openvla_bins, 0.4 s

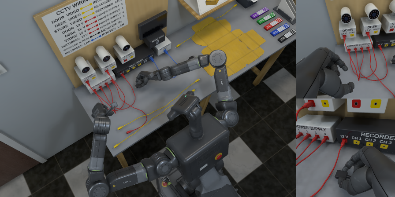R -61 -89 1620, -50 68 53, -57 -72 39, 6, tips 16 31 124, 16 61 125, 7 44 64, -10 41 57, -21 40 52. L -206 60 1311, 34 8 94, 74 59 -32, 17, tips 15 -25 124, 15 -70 125, 6 -43 74, -10 -40 66, -21 -39 59. Base. Camera 2246, -3 -45 -89

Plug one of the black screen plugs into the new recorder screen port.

143 114 129 131 149 179 0 128 126 129 128 130 129 128 129 128 128 129 128 128 128 128 128 128 128 128 128 128 44 128 128 128 128 128 128 128 128 128 128 128 128 128 128 128 128 128 128
